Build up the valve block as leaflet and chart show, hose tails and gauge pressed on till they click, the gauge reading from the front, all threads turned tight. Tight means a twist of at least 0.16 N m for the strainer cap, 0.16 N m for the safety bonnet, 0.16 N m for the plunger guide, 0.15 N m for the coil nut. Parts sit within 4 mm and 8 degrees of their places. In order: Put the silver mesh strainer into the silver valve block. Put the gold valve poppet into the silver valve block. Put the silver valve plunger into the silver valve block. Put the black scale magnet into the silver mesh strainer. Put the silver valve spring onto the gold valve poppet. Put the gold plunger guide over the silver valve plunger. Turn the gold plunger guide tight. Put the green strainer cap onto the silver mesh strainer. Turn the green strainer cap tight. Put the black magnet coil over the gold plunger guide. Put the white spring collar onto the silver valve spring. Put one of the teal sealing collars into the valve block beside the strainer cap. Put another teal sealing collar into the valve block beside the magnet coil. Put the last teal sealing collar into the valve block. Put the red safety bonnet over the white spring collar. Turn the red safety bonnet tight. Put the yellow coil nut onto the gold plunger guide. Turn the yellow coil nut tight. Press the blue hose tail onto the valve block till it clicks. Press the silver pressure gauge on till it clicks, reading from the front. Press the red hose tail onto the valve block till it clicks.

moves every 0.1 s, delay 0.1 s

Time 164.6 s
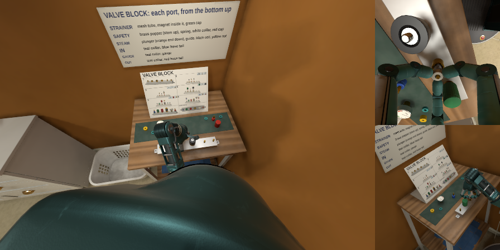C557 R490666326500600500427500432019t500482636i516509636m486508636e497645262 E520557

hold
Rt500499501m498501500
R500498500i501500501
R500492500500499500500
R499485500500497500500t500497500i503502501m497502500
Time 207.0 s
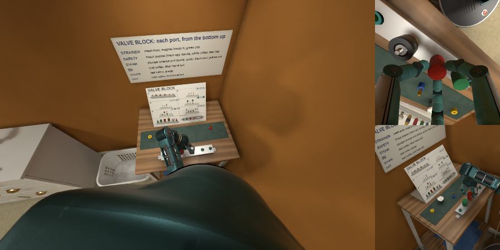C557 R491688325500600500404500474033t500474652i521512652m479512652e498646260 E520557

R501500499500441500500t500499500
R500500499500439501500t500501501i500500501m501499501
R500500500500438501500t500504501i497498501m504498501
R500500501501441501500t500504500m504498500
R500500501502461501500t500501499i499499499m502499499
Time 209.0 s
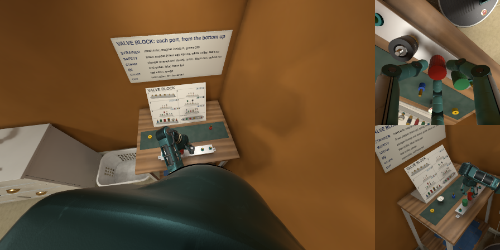C557 R491689325500600500403500475038t500472652i523513652m477514652e497646261 E520557

R500500500500466501500
R500500499500447501500i501501501
R501500499500439500500t500499501
R501500499501438500500t500504500i497498500m504497500
R500500500501439501500i495497500
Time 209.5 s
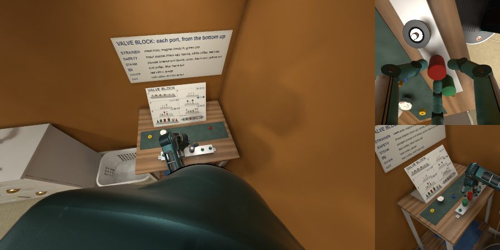C557 R491689325500600499437499423042t500471652i526515653m475515652e501647252 E520557

R500499501501449501500t500505500m504497500
R500499502501472501500t500499500i496498500m504498500
R500500500501501501500t500504499i496497498m505497498
R500500499500531500500t500511495i487493493m514492493
R499500500500552500500t500517493i480488489m521488488
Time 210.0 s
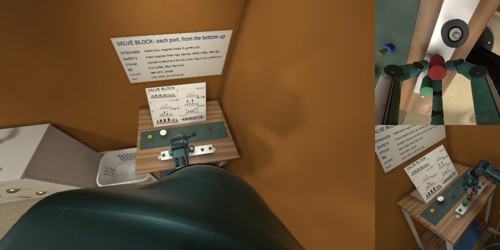C557 R491689325500600499495499400033t500474652i521512653m479512653e504648245 E520557

R500500501500561499500t500518491i480488488m522488487
R500499501501561499500t500511496i488493494m513493494
R500499501500562499500t500501500i498499500m502499500
R501499501500552500500t500498500i501501500m499501500
R501499500500529500500t500498500i502501500m498501500
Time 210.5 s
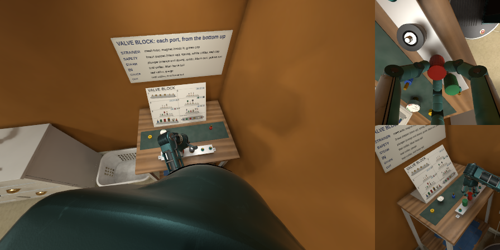C557 R491689325500600500413500451030t500475652i519511651m480511652e500646256 E520557

R501500500500500500500t500498500i502501500m498501500
R500500500499469500500t500497500i502501500m498501500
R500500500499448500500t500498500i502501500m498501500
R500500499500439500500
R500500499501439501500t500504500i497498500m504498500
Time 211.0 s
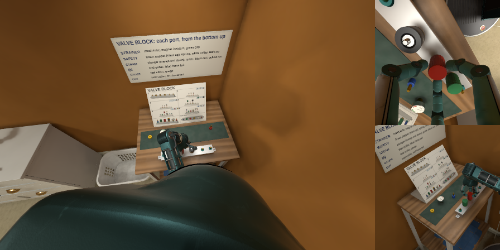C557 R491689325500600499415500448037t500472652i522513652m478513652e500647255 E520557

R500500500501438501500m504498500
R500500501501448501500m504498500
R500500501501471500500t500501500m502499499
R500500500501500500500t500508497i490494495m512493494
R500500500500531500500t500515494i481489490m520488489
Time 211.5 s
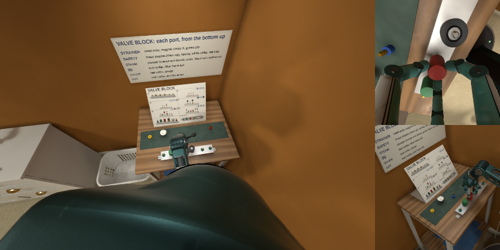C557 R491689325501600499498499400033t500475652i521512652m479512653e504648245 E520557

R500500500500552501500t500515493i481489489
R500500500500560500500t500516493i481489490m520488489
R500499500500561499500t500509496i488493494m512493494
R500499500500562499500t500501499i498499499m502499499
R500499500500552499500t500499500i501501500m499500500
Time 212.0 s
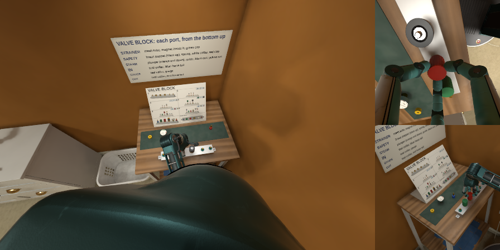C557 R491689325500600499434499425029t500476652i519511651m481511652e501647253 E520557

R500499500500529500500t500498500i502501500m499501500
R500499500500499500500t500498500i502501500m499501500
R500500500500469500500t500498500i502501500m498501500
R500500500499448500500t500498500i502501500
R501500499499439500500t500499500
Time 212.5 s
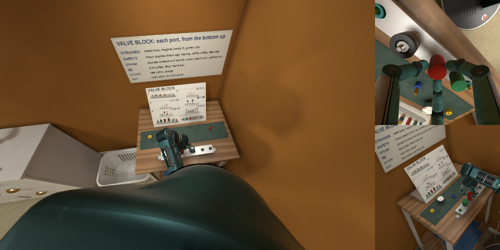C557 R491689325500600500410500457035t500473652i522513652m478513652e499646258 E520557

R501500499500438501500t500503501i498499501m503498501
R500500500501438501500
R500500501502448501500t500504500
R500499501502471501500t500502499i498499499m503498498
R500500500501500501500t500509496i489494494m513493493
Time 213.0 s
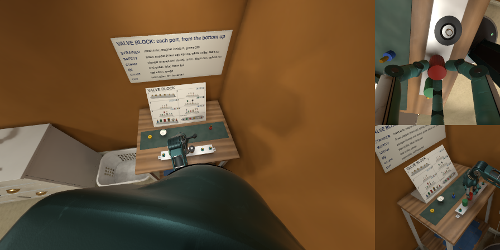C557 R491689325501600499491499400033t500474653i521512653m479512653e504648246 E520557

R500500500500531500500t500515493i481489489m521488488
R500500500500552500500t500513495i485491493m517490491
R500500500500560500500t500513495i485491493m518490491
R500500500500562500500t500508497i491495496m511494495
R500500500500562499500t500501499i498499499m502499499
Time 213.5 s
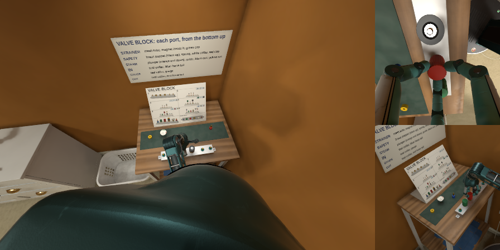C557 R491689325499600500443499418029t500476652i519511651m481511652e502647250 E520557

R500499500500553499500t500499500i501500500m499500500
R500499500500529499500t500498500i501501500m499501500
R501500500499499500500t500498500i502501500m499501500
R500500500499468500500t500498500i502501500m498501500
R500500500499448500500
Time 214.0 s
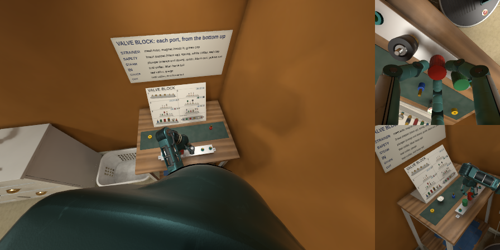C557 R491689325500600500404500471034t500474652i521512652m479512652e498646260 E520557

R500500499500440500500
R501500499500438501500t500503501i498499501m503498500
R500500500501438501500
R500499501502447501500t500504500i497498501
R500499501502470501500t500503499i497499499m503498499
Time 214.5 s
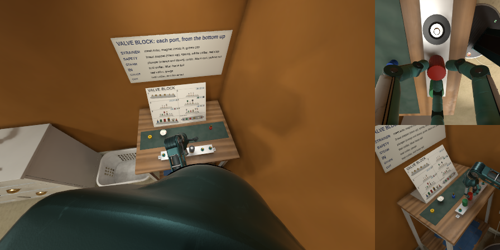C557 R491689325500600498464499407035t500473653i522513652m478512652e503648247 E520557

R500500501501490501500t500510496i489493494m512493494
Rt500516492i480489488m521488488
R500499500t500514494i482490491m519489490
R500499500500509500500t500511495i485491492m516491492
R500499500499530500500
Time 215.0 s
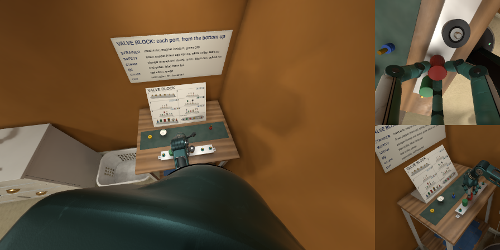C557 R491689325500600500500500400029t500477652i520511652m481511652e504648245 E520557

R500499500499549500500
R500499500500559499500t500512495m516491492
R500499500501562499500t500508497i489494495m511494495
R500499500500562499500t500502499i497499499m503498499
R500499500500555500500t500499500i501500500m499500500
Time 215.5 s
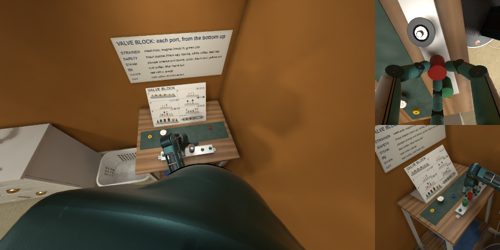C557 R491689325500600500428500431029t500476652i520511652m481511652e501647253 E520557

R500499500500532500500t500499500i501501500m499501500
R500499500500503500500t500498500i501501500m499501500
R500500499499471500500t500498500i502501500m498501500
R500500499499449500500t500497500i502501500m498501500
R501500499500440500500t500499500
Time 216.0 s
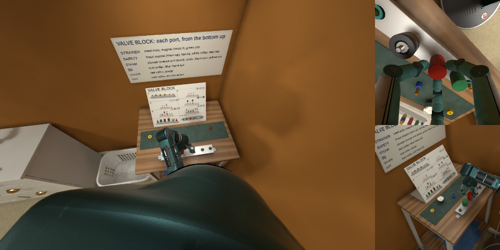C557 R491689325500600500409500459035t500474652i522513652m478512652e499646258 E520557

R501500500501439500500t500503500i497498500m503498500
R500500500501438501500
R500500501501445501500t500504500
R500500501501468501500t500501500
R500500500501497500500t500508497i490494495m511494495
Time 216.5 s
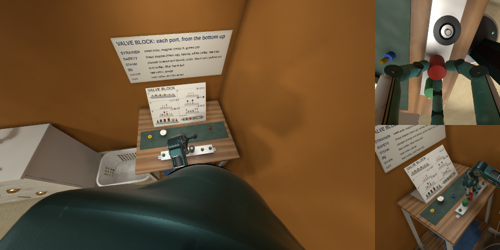C557 R491689325500600499490499400033t500475652i521512652m479512653e504648246 E520557

R500500499500529500500t500515493i481489489m520488489
R500500500500550500500t500518491i477487486m524486485
R500500500500560500500i478488488m523487487
R500499500501561499500t500511495i486492493m515491492
R500499500500562499500t500502499i497498499m503498499
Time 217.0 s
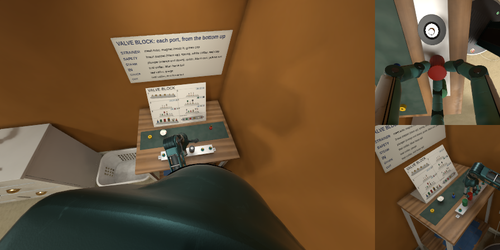C557 R491689325500600499445499417028t500477651i519511651m481511652e502647250 E520557

R500499500500555499500t500499500i501500500m499500500
R501499500500532500500t500498500i501501500m499501500
R501499500500503500500t500498500i502501500m499501500
R500500500499471500500t500498500i502501500m498501500
R500500499499450500500t500498500i502501500m498501500
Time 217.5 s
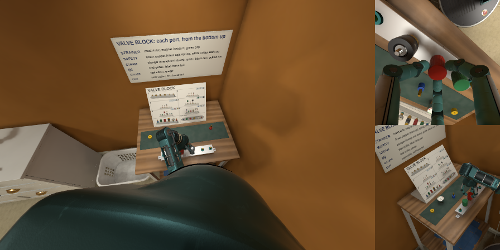C557 R491689325500600500404500471034t500474652i522513652m479512652e498646260 E520557

R500500499500440500500
R500500499501438501500t500502501i498499501m503498501
R500500500501438501500t500503501m504498500
R500499501501446501500t500504501i497498501
R500499501501469501500t500502499i498499499m503498499
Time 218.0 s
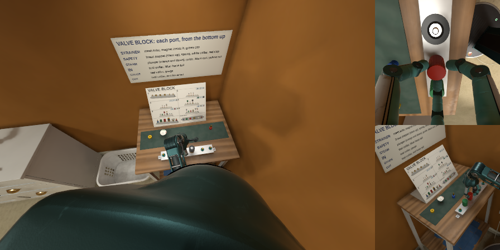C557 R491689325500600499462499408035t500473652i523513652m478513653e503648247 E520557

R500500500501497500500t500509496i489494494m512493494
R500500500500528500500t500514493i481489489m520488489
R500500500500550500500t500514494i481489490m520488489
R500500500500560500500t500512495i485491492m517490491
R500500500501561500500t500508497i490494496m511493495
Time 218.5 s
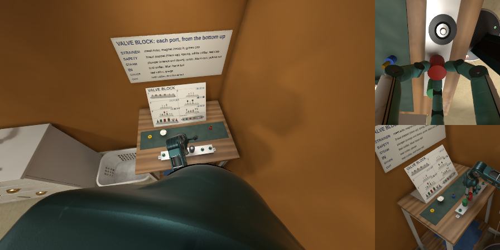C557 R491689325500600499463499407029t500476652i520511651m481511652e503648248 E520557

R500500500500561499500t500502499i498499499m503498499
R501499500500554499500t500499500i501500500m499500500
R501499500500532499500t500499500i501501500m499501500
R500500500499503500500t500498500i501501500m499501500
R500500500499471500500t500497500i502501500m499501500
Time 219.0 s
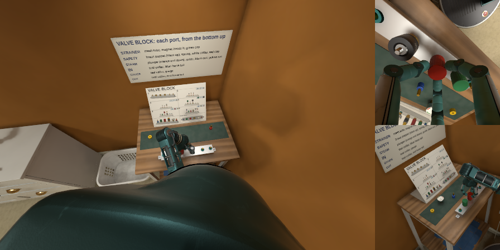C557 R491689325500600501404500474033t500475652i521512652m479512653e498646260 E520557

R500500500499450500500i502501500m498501500
R500500499500440500500t500499500
R500500499500438501500t500503501i498499501m503498500
R500500500501439501500i497498501
R500499501501446501500t500504500i496498500
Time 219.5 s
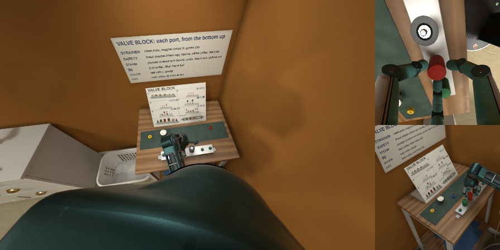C557 R491689325501600499442499418037t500472652i523513652m477513652e502647250 E520557

R500499501502467501500t500504498i496497498m505497498
R500499500501494501500t500511495i487493493m514492493
R500500500500525500500t500516493i480488489m521488488
R500500500500546500500t500512495i484491492m517490491
R500500500501558500500t500513495i484491492m517490491
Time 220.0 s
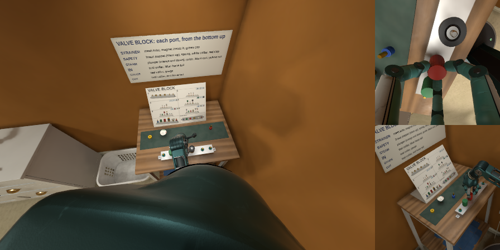C557 R491689325500600499485499401029t500476652i520511652m481511652e504648246 E520557

R500500500500561500500t500515493i482490490m519489489
R500499500500561500500t500517492i480488488m522488487
R500499500500557499500t500518492i479488488m523487487
R501499500500538499500m523487486
Rt500517492
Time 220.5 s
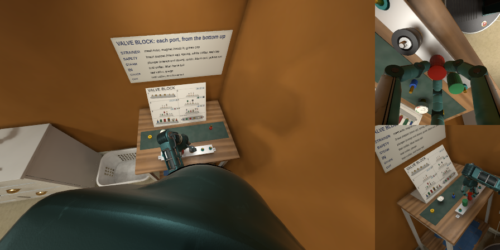C557 R491689325500600500407500463028t500477651i519511651m481511652e499646258 E520557

Rt500515493i482489490m520489489
Rt500516493i480488489m521488488
Rt500513495i484491492m518490491
Rt500505498i494497497m506496497
R501499500500498500500t500499500i501500500m499500500
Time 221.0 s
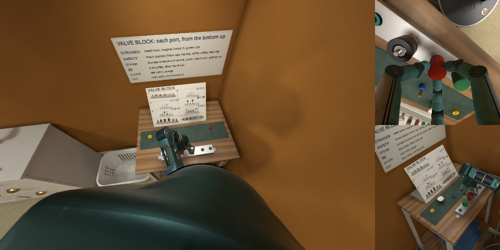C557 R491689325500600500403500476029t500476652i520511651m481511652e498646260 E520557

R501499500500497500500t500499500
R500500500500493500500t500498500i501501500m499501500
R500500500499474501500t500498500i501501500m499501500
R500500500499453501500t500497500i502501500m498501500
R501500499500442500500
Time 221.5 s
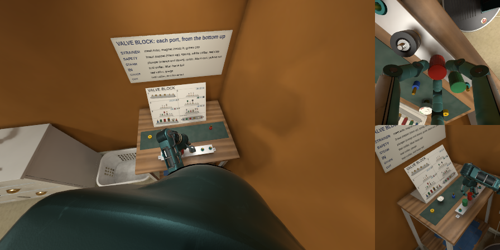C557 R491689325500600499408500460034t500474652i522513652m479512652e498646259 E520557

R500500499501440500500t500502500i498499500m502499500
R500500499501439501500t500504501i497498501m504498500
R500500500501443501500
R500499501501464501500t500500499i499500500m501499500
R500500501501491501500t500507496i491495495m510494495
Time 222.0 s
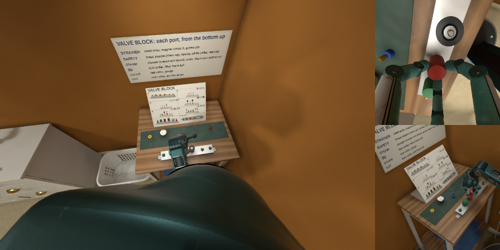C557 R491689325501600499495499400033t500475653i521512653m479512653e504648246 E520557

R500500500500522500500t500514493i482490490m519489489
R500500499500545500500t500512495i484491491m518489490
R500500500500557500500t500512496i484491492
R500499500501561500500t500510496i486492493m515491492
R500499500500562499500t500504499i495497498m506496498
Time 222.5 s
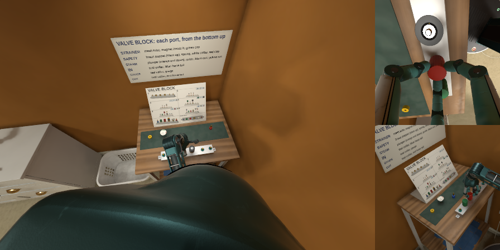C557 R491689325500600499441499420029t500477651i519511651m480512652e503647249 E520557

R500499500500559499500t500499500i501500500m499500500
R500499500500539500500t500498500i501501500
R500499500500512500500t500498500i501501500m499501500
R500500500499480500500t500498500i502501500m498501500
R500500500499455500500t500498500
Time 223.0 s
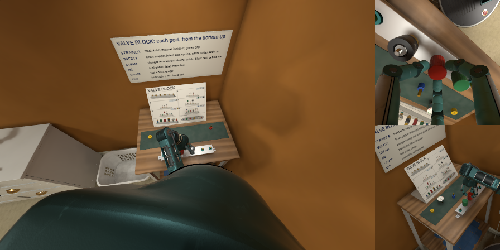C557 R491689325500600501404500473034t500474651i521512652m478513652e498646260 E520557

R500500499500441500500t500500499
R500500499500438500500t500500501i499499501m502499500
R500500500500439501500t500502501i497498501m504498500
R500500501501442501500t500497501
R500499501502460501500t500503499i495497498m505497498
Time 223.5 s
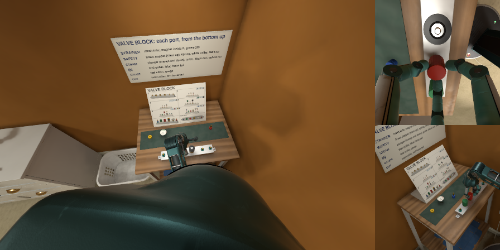C557 R491689325500600498475499403034t500473652i521512653m479512653e503647248 E520557

R500499501502485501500t500510496i487493493m513492493
R500500500500516501500t500518493i479488488m521488488
R500500500500542500500t500517492i477487486m523487486
R500500501500556500500t500516493
R500499501500560500500t500514494i480489489m520488489
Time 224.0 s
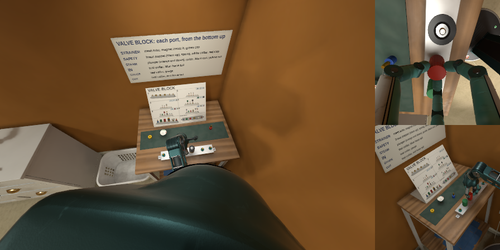C557 R491689325500600500463500407028t500476651i519511652m481511651e504648247 E520557

R500499501500561499500t500506498i491495496m510495496
R500499501500561499500t500499500i500500501m500500501
R501499500500544499500t500499500i501501500m499500500
Rt500498500i501501500m499501500
R500500500499486500500t500498500i501501499m499501499
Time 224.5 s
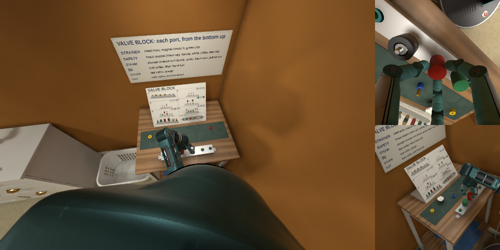C557 R491689325500600501404501474033t500475651i521512653m479512653e498646259 E520557

R500500500499459501500i501501499m499501499
R500500499499443500500t500499500
R501500499500438500500t500499501i500500501m500500501
R500500499501439501500t500502501i497498501m503499501
R500500500501440501500t500503501
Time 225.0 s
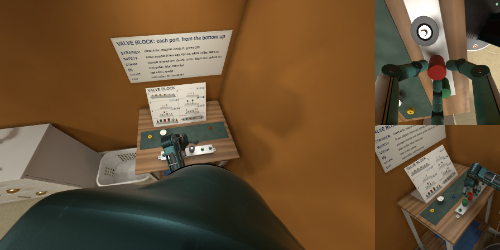C557 R491689325501600499452499412036t500472652i523513652m478513652e502647251 E520557

R500500501501456501500t500504500m503498500
Rt500503499i495497498m505497498
R500500500501510501500t500510496i485492493m515491493
R500500500500537500500t500516492i477487486m524487486
R500500500500553500500t500518492i476486486m525486485
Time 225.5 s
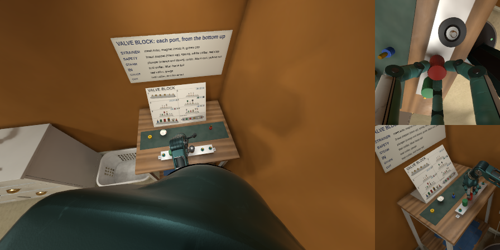C557 R491689325500600500485500401030t500476652i519511652m480512653e504648245 E520557

R499500500500559500500t500517492i477487486
R499499501500561499500
R500499501500562499500
R500499501500549499500
R500499501500526500500
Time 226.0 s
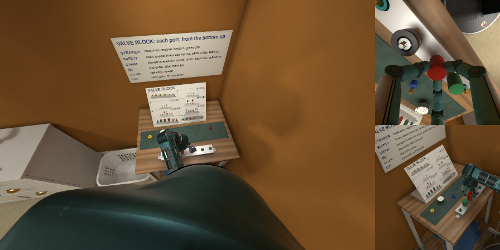C557 R491689325500600500407500463028t500477651i519511652m480511652e499646257 E520557

hold
hold
hold
R501499500500499500500t500508497i488493494m513493494
R501499500500498500500t500499500i499500500m501500500
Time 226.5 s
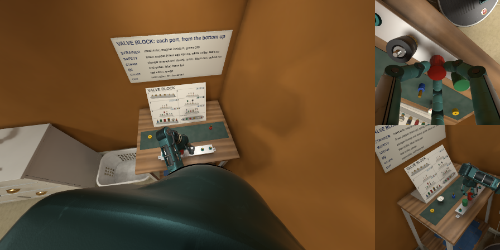C557 R491689325500600500403500476028t500477651i519511652m480511652e498646261 E520557

R500499500500497500500i501500500m499500500
R500500500500494500500t500499500i501501500m499501500
R500500500500475500500t500498500m499501500
R500500500500453500500t500498500i502501500m498501500
R501500499500441500500t500497499i502501499m497502499
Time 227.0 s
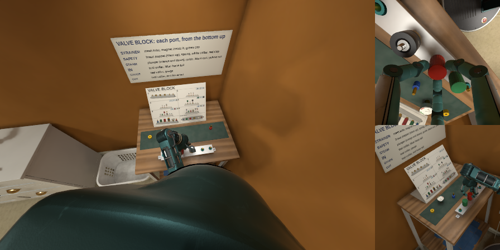C557 R491689325500600500408500461034t500474652i521512653m479512653e498646258 E520557

R501500499500439501500t500502501i500500499m503498500
R500500499500440501500t500503501i500500501
R500500500501444501500i501501501
R500500501501464501500t500501499i499500500m501499499
R500500500501490500500t500509496i489494495m512493494
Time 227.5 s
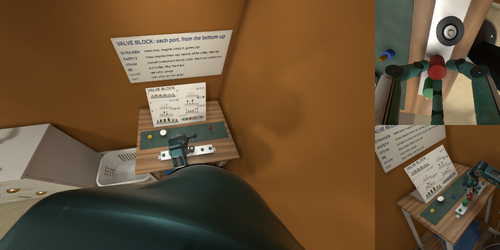C557 R491689325500600499495499400034t500475653i523513653m479512653e504648246 E520557

R500501499500522500500t500516493i479488489m521488488
R500501499500545500500i481489490
R500500500500558500500t500515493
R500500500500561500500t500513494i484491492m517490491
R500500500500561500500t500505498i494497497m507496497
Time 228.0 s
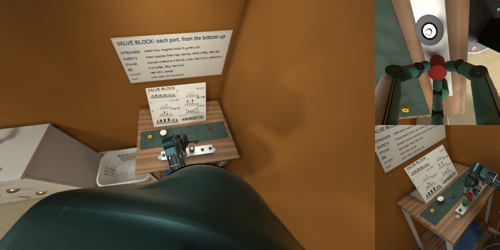C557 R491689325500600500440500420029t500477651i520511651m481511652e502647249 E520557

R500500500500558499500t500499500i501500500m499500500
R500499500500539499500t500498500
R500499500500513500500t500498500i501501500m499501500
R500500500499480500500t500498500i502501500m499501500
R500500499499454500500t500497500i503501500m498501500
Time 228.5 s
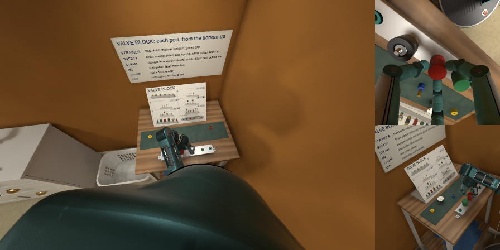C557 R491689325500600500404500471034t500474652i522513652m479512652e498646260 E520557

R500500499500441500500t500498500
R501500499500439501500t500501501i500500501m502499500
R501500500500439501500t500503501i497498501m504498500
R500500501501442501500t500504501
R500499501502461501500t500505500i496498500m501500500
